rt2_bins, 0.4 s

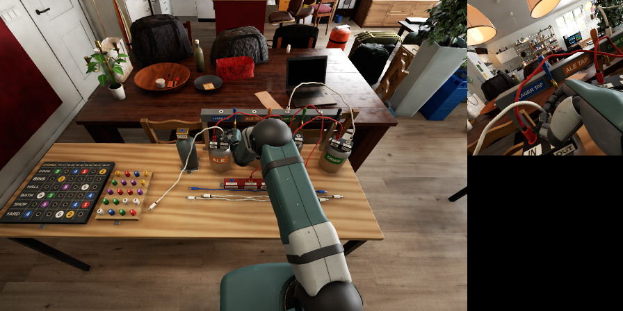R 773 216 237, 55 74 -38, 80 -60 0, 0, tips 18 35 105, 19 52 107, 6 44 72. Base. Camera 18 172 949, 65 -1 -76, -1 -100 0

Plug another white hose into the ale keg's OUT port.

0 127 129 117 128 127 128 255 129 135 124 129 122 124 128 128 126 128 128 128
